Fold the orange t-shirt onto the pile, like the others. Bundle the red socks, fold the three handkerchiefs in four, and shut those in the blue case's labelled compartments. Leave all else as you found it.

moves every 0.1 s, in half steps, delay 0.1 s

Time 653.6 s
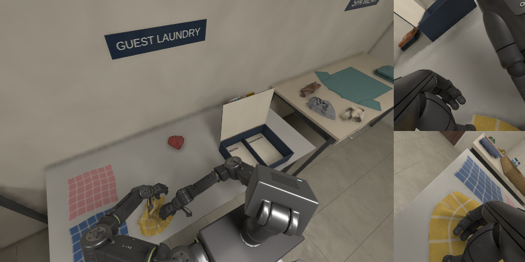C550 R475767317496600502409497458031t513518605i517561606m503561605r489562602l477563592e561705361 L463765345504600498424502434030t512482605i517439606m503439605r489438602l477436592e427680272

R503528499 L499540495
R503526499 L493532489
R504522498500500500500 L487522486
R503518499 L487516486
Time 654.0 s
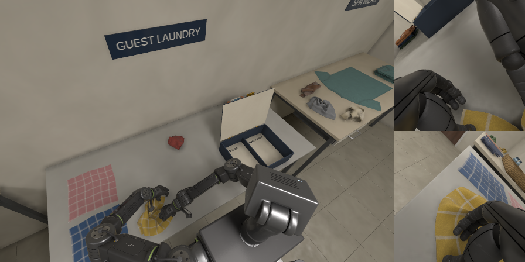C550 R475772317496600502409498458031t513518605i517561606m503561605r489562602l477563592e561707360 L463772344504600498424502435030t512482605i517439606m503439605r489438602l477436592e428685274

R503514499 L491510492
L496506495
L501502498
hold
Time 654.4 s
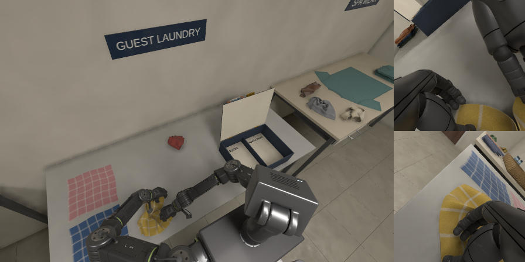C550 R475774317496600502409498458031t513518605i517561606m503561605r489562602l477563592e561709359 L461774343504600498425502434030t512482605i517439606m503439605r489438602l477436592e428686273

hold
R501502498t500505500i500493500m500495500r500496500l500495500 Lt500494500i500506500m500505500r500506500l500505500
L501500498
R499502497i500493499r500496500l500495500 Li500506500m500505500l500505500
Rt500505500i500493499m500495500r500496500l500495500 L499500497t500495500i500506500m500505500r500506500l500505500
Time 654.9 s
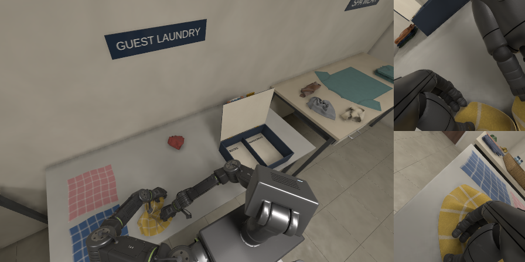C550 R474774317497600503409498458023t512521605i517555606m503557605r489559602l477559592e560709359 L461774343504600498425502434022t512478605i517444606m503443605r489443602l477441592e428686273

R499502497t500505500i500494500m500495500r500496500l500495500 Lt500496500i500506500m500505500r500506500l500505500
R499502497r500496500l500495500 Lt500496500i500506500m500505500r500506500l500505500
Rt501505500i500495500m500495500r500496500l500495500 L501500498t500495500i500507500m500505500r500506500l500505500
R498502499t501505500i500494500m500495500r500496500l500495500 Lt500495500i500507500m500505500r500506500l500505500
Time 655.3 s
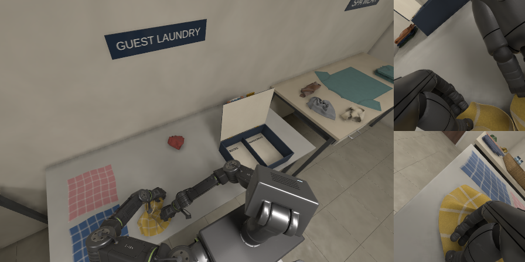C550 R474774317497600503409498458012t512526605i517548606m503551605r489554602l477553592e560709358 L460774343504600498425502434010t513473605i517452606m503450605r489450603l476447592e428686272

Rt501505500i500494500m500495500r500496500l500495500 L499500497t500495500i500507499m500505500r500506500l500505500
R498502499t500505500i500494499m500495500r500496500l500495500 Lt500494500i500508498m500505500r500506500l500505500
Rt500505500i500493498m500495500r500496500l500495500 Lt500494500m500505500r500506500l501506500
Rt500505500m500495500r500496500l500495500 Lt500494500m500505500r500506499l501506500
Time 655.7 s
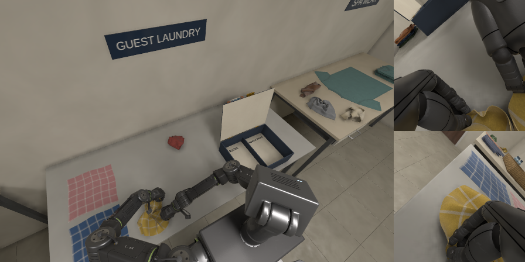C550 R473774317496600502409498458002t512530605i517542605m503546605r489549602l476547592e559709358 L460774342504600499425502434001t513469605i518457606m503455606r489457603l476452592e428686272

Rt500506500m500495500r500495500l500495500 L503500499t500495499m500506499l501506500
Rt500506500m500495500r500495500l501495500 Li500503499l500505500
Rt501507499m500495500r500495500 Lt502477491i498512495m501506497
R503504499t501508499i500499500m500499500r500494500 Lt505461478i497521489m501510494
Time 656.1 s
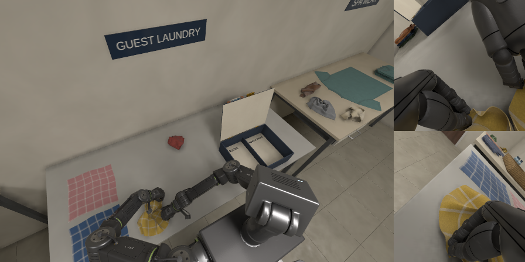C550 R473774317496600502409498458000t512533606i518541605m503540606r489543602l477541592e559709358 L460774343504600499425502434000t512469606i517458605m503458606r489462602l477459592e428686272

Rt503522491i499490496m501495497r500495500l500499500 Lt508452465i497527483m502513491
Rt506538478i497480489m502490493 Lt509453466
Rt509547466i495473483m502486491
Rt509543468 Lt507457468m502512493
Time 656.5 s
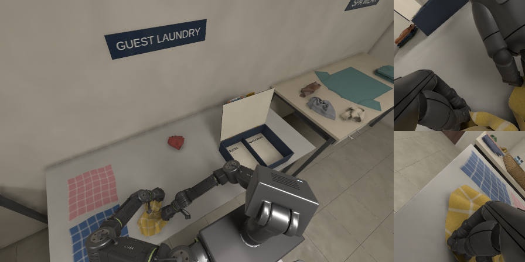C550 R473774317496600502409498458000t512542603i519540605m503539605r489539602l477540592e559709358 L460774342504600499424502434000t513462604i518457606m503460604r489462602l477460592e428686272

Rt508539470 Lt507461469i495528483
Rt509530475i496477485m501492495 Lt507462470
Rt508526478m501493496
Ri496479486
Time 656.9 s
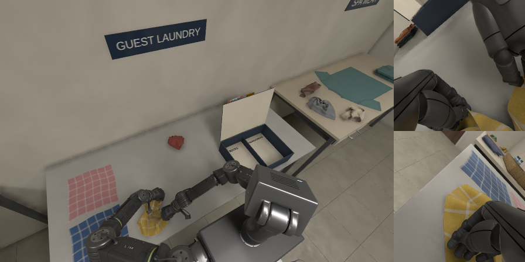C550 R473775317496600502409498458000t511554598i518537603m504533601r489538602l477540592e559709358 L460774342504600498425502434000t513459603i519456606m503460604r489462602l477460592e428687272

Ri496478486
hold
hold
Lt508465472
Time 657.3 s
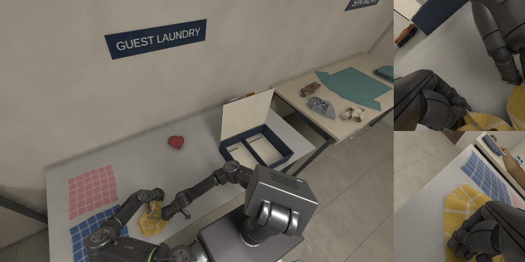C550 R473774317496600502409498458000t511554598i518538604m504533602r489538602l477540592e559709358 L460774342504600498425502434000t512457602i519456606m503459605r489462602l477460592e428686272

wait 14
R504494500t508526479i496478486m501494496
R506490501t506513491i498488493m500502500r500506501l498505501
R506486501t503488503i500508501m498518504r498517502l498516501
R506486501t502466506i500519501m499525504r499523501l499522501
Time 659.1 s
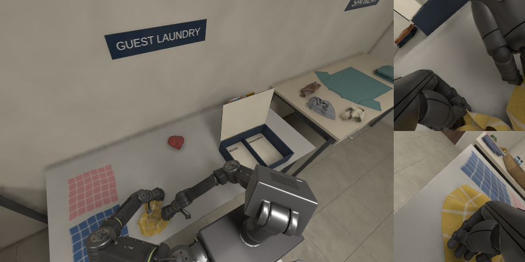C550 R474774317496600502409498458000t511554598i518538604m504533601r489541602l476542592e560708359 L460774343504600498424502434000t512457602i519456606m503459605r489462602l477460592e428687272

R506490501t502466507i501521502m498526505r500516500l501517500
R508494502i501520502m499522505r502508498e499490506
R506496501t499465509i502523504r502505499l502506499
Rt499465509i503524506l501504499
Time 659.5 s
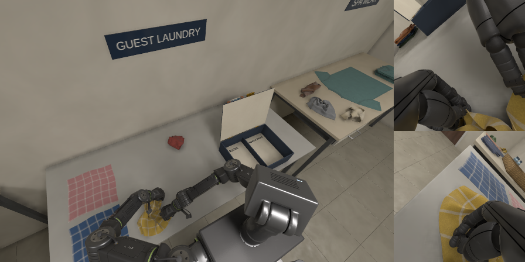C550 R474772317496600502409498458000t513550596i518538599m504539597r489560602l476562593e560707360 L460774342504600498424502434000t512457602i519456606m503459605r489462602l477460592e428686272

Rt498465509i503525507m499519508r500503500
Rt498466508m499519508
Rt497466508i504525508
Ri504525509
Rt496466507i505526509m499519508
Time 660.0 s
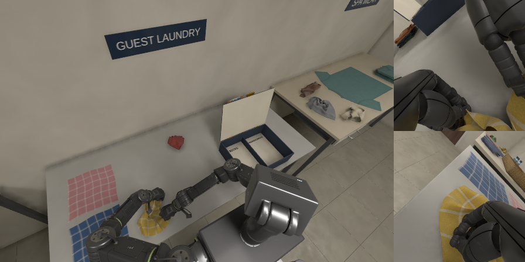C550 R475772317496600502409498458000t513548595i518537598m504539596r489563602l477565592e560707360 L460774342504600498424502434000t512457602i519456606m503459605r489462602l477460592e428686272

Ri505527509
Rt495467507i506526510
Rt495468507m499519509
Rt494468506i507528510
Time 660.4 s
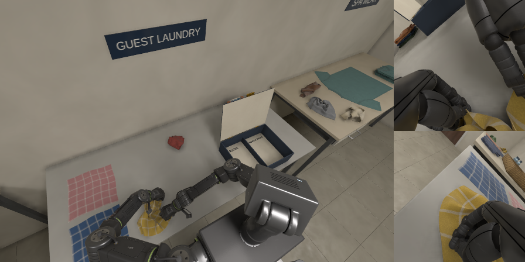C550 R475772317496600502409498458000t512545595i517535599m504539595r489563602l477565592e560707360 L460774342504600498424502434000t512457602i519456606m503459605r489462602l477460592e428686272

Ri508528509m498519509
Rt494469506
hold
Rt494470506
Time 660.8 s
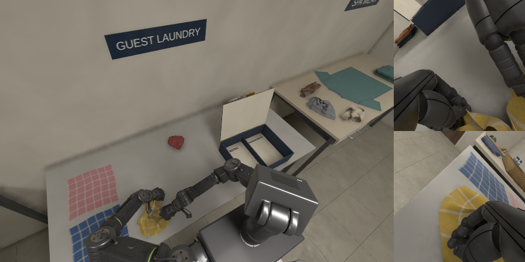C550 R475772317496600502409498458016t509525600i524556608m502552602r489563602l477565592e560707360 L460774342504600498424502434000t512457602i519456606m503459605r489462602l477460592e428686272

Rt498489502i500509501m500512504
Rt501497501i498504500
Rt502500502i497503500
Rt503500501i497502499
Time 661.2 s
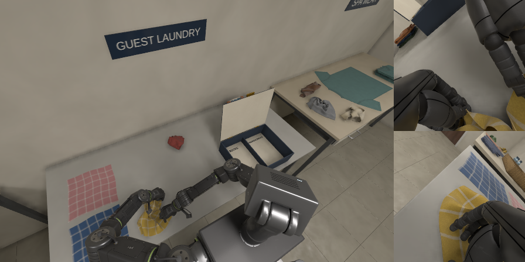C550 R475772317496600502409498458037t508514602i523565609m502563606r489563602l477565592e560707360 L460774342504600498424502434000t512457602i519456606m503459605r489462602l477460592e428686272

Rt503501501
Rt502501501i497500499
Rt502501501i497498498
R497500498t501500501
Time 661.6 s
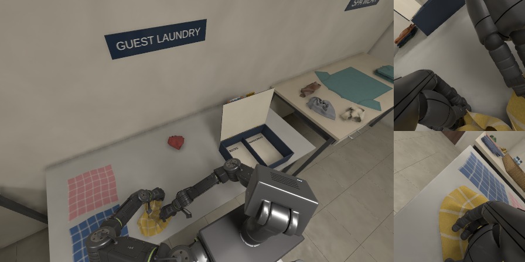C550 R475772317496600502409498458037t510515603i520566608m502563606r489563602l477565592e560707360 L460774342504600498424502434000t512457602i519456606m503459605r489462602l477460592e428686272

R487500495t501500501m501500500
R483502493
R485506494
R493510496t501500500i499500499
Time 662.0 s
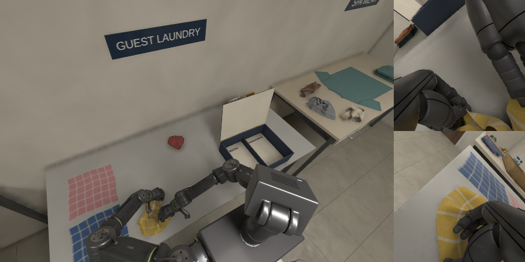C550 R472772317497600502409498458036t511515604i519564606m503563606r489563602l477565592e558707359 L460774342504600498424502434000t512457602i519456606m503459605r489462602l477460592e428686272

R499514497
R503512499
hold
Rt501500501
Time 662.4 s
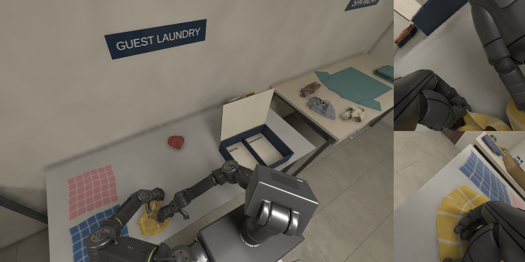C550 R471774316496600502409498458036t512515604i518563605m503563606r489563602l477565592e557708357 L460774342504600498424502434000t512457602i519456606m503459605r489462602l477460592e428686272

Rm500500499
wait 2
Rt501502500i500498500m500498500r500498500l500498500
Rt501505500i500496500m500496500r500495500l500496500
R502506501i500496500l500495500
Ri500496500m500496500r500495500l500496500
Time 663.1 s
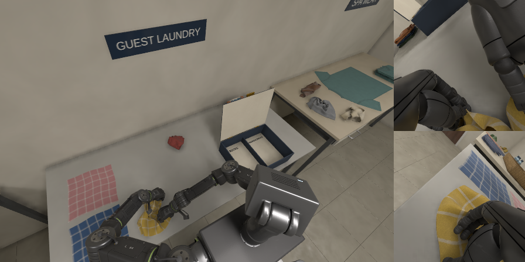C550 R471774316497600503409498458032t512516604i518561605m503561605r489560602l477563592e557708357 L460774342504600498424502434000t512457602i519456606m503459605r489462602l477460592e428686272

Rt501505500i500496500m500496500r500495500l500495500
R501506498i500496500m500496500r500495500l500495500
Ri500496500m500496500r500495500l500495500
Rt500505500i500496500m500496500r500495500l500494500
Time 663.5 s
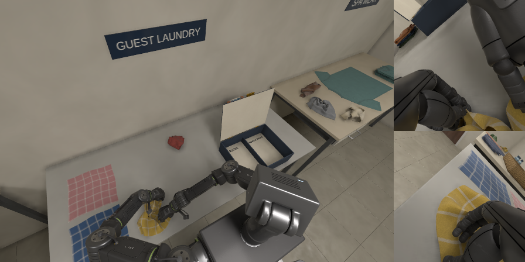C550 R471774316497600503409498458026t512518604i518557605m503557605r489555602l476558592e557708357 L460774342504600498424502434000t512457602i519456606m503459605r489462602l477460592e428686272

Ri500496500m500496500r500495500l500494500
Rt501505500i500496500m500496500r500495500l500494500
Rt501506500i500496500m500496500r500495500l501494500
Rt501506500i500496500m500496500r500495500l501494500
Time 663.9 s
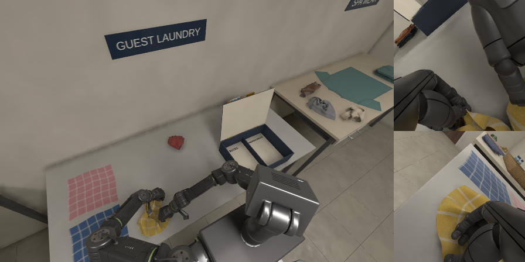C550 R471774316497600503409498458019t512520605i518552605m504551605r489549602l476550592e557708357 L460774342504600498424502434000t512457602i519456606m503459605r489462602l477460592e428686272

Rt501507500i500495500m500496500r500495500l500494500
Rt501507500i500495500m500496500r500495500l500494500
Rt501507500i500495500m500496500r500494500l500494500
Rt501507500i500495500m500496500r500495500
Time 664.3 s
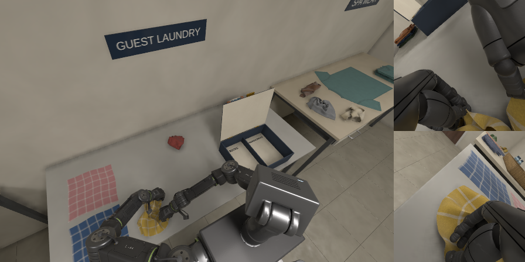C550 R471774316497600503409498458010t511525605i518547605m504547605r489543602l476544592e557708357 L460774342504600498424502434000t512457602i519456606m503459605r489462602l477460592e428686272

Rt501507499i500494499m500496500
Rt501507499i500494498m500495500
Rt501507499i500494498m500495500
Rm500495500
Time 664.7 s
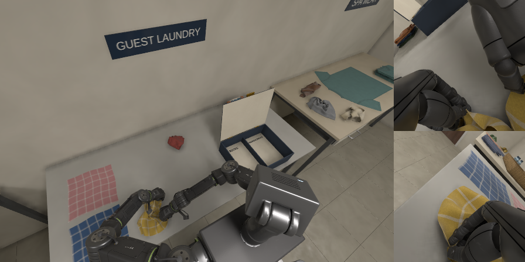C550 R471774316497600502409498458000t511532604i518541605m503542605r489539602l477539592e557708357 L460774342504600498424502434000t512457602i519456606m503459605r489462602l477460592e428686272

Rt501505500
Rt502506500
hold
Rt502507499i500499500
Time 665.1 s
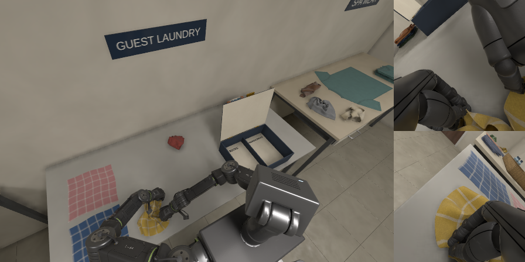C550 R471774316496600502409498458000t511534605i518540605m503539606r489539602l477539592e557708357 L460774342504600498424502434000t512457602i519456606m503459605r489462602l477460592e428686272

Rt503519492i499493497m501494497
Rt506535480i497483492m501489494
Rt509544466i496476485m502486490
Rt508539469i496477486m501487491
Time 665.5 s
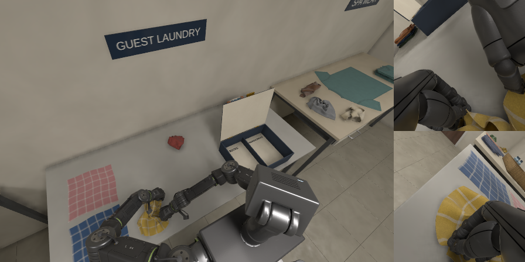C550 R471774316496600502409498458000t512541604i519540605m504538605r489539602l477539592e557708357 L460774342504600498424502434000t512457602i519456606m503459605r489462602l477460592e428686272

R504504500t508538471
Rt508535472m502488492
hold
R502504501t508534473
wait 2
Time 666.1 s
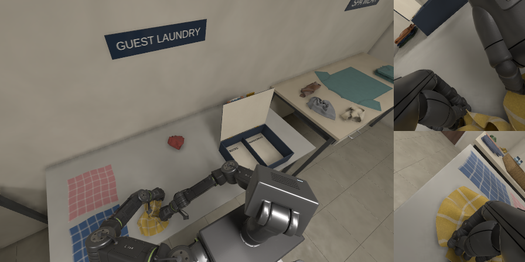C550 R471774316496600502409497458000t511547601i518538604m503537605r489539602l477539592e557708357 L460774342504600498424502434000t512457602i519456606m503459605r489462602l477460592e428686272

R502504501
hold
Rt508529476m501492495
R503502499t508526478
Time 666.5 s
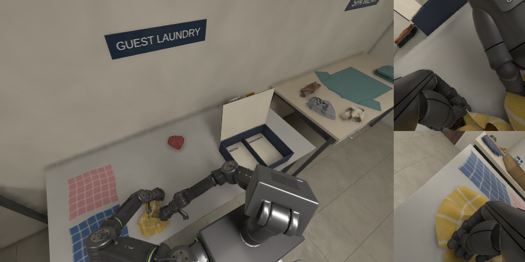C550 R471775316496600502409498458000t511552598i518537603m504533602r489539602l477539592e557708357 L460774343504600498424502434000t512457602i519456606m503459605r489462602l477460592e428686272

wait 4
R503498499t507523482i497483490m501495497r500501500l500502500
R503492499t504503497i499498498m499508502r499510501l497510501
R504486500t502475505i501517502m499524504r499520501l497521501
R506484501t502467506i501523502m499529503r500520500l500524500
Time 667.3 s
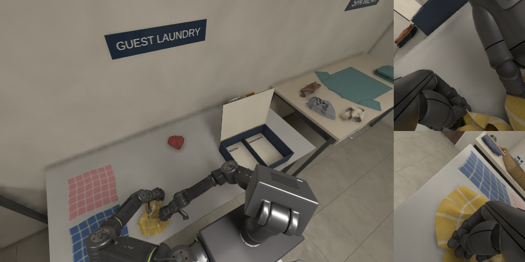C550 R471774316496600502409498458000t511552598i518539604m504534602r489543603l475544593e557708357 L460774343504600498424502434000t512457602i519456606m503459605r489462602l477460592e428686272

R508486502i501521502m499528505r500518499l502517499
R508490502t501464508i501523504m499524507r501509499
Rm499521509r501505499l501503499
Rt500465508i502524507m499521509
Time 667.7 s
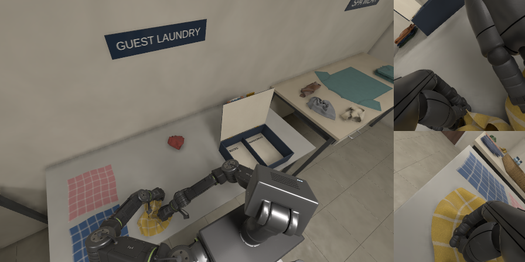C550 R471772316496600503409498458000t512548595i518538598m504538595r489563602l476565592e558707358 L460774343504600498424502434000t512457602i519456606m503459605r489462602l477460592e428686272

R503498499t499466508r500501500
Ri503525509m498521510
Rt498466508
Rt498467507i504526509
Ri504526509m498522510
